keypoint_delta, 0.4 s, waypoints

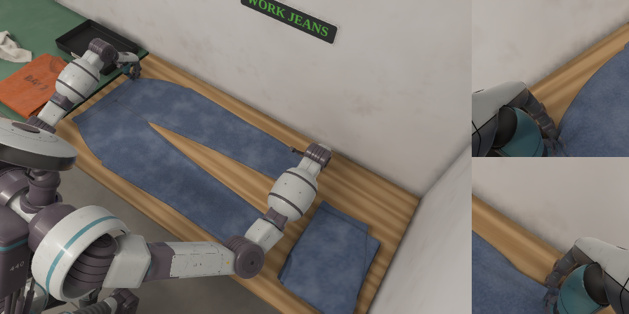R 391 1327 916, 0 100 0, 58 0 81, 0, tips 22 55 150, 32 71 154, 5 69 153. L -446 1326 1427, 0 100 -1, -58 -1 -82, 0, tips 23 -54 150, 30 -72 155, 6 -67 153. Base. Camera 1348, 4 81 58, 100 -4 0

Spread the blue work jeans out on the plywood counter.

R497468494503500505503499505t503523489i497478491m501491496 L497474495501501505501500505t503476489i499522491m501508496 B500500500
